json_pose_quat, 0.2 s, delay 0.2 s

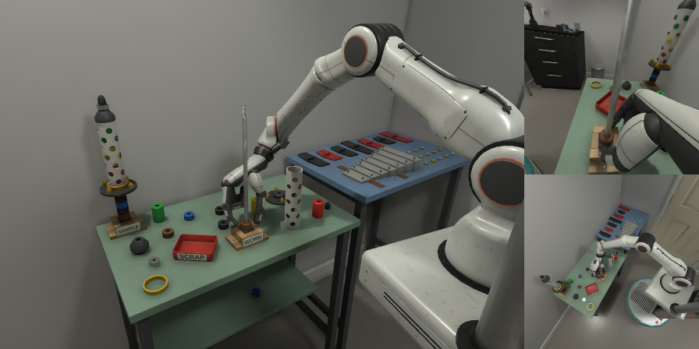R 584 276 786, -43 6 -90, 16 99 -1, 26, tips 21 33 176, 22 100 178, 9 61 100, -14 58 86, -31 57 80. Base. Camera -230 553 1330, 84 -34 -42, -38 -93 0
{"arm": {"position": [0.584, 0.276, 0.786], "rotation": [0.225, -0.078, -0.971, -0.011], "gripper": 0.026, "thumb": [0.021, 0.033, 0.176], "index": [0.022, 0.100, 0.178], "middle": [0.009, 0.061, 0.100], "ring": [-0.014, 0.058, 0.086], "little": [-0.031, 0.057, 0.080]}, "base": [0.000, 0.000, 0.000]}

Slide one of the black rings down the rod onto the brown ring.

{"arm": {"position": [0.647, 0.283, 0.794], "rotation": [0.220, -0.121, -0.968, -0.023], "index": [0.022, 0.099, 0.178], "middle": [0.008, 0.062, 0.105], "ring": [-0.014, 0.055, 0.091], "little": [-0.030, 0.056, 0.083]}}
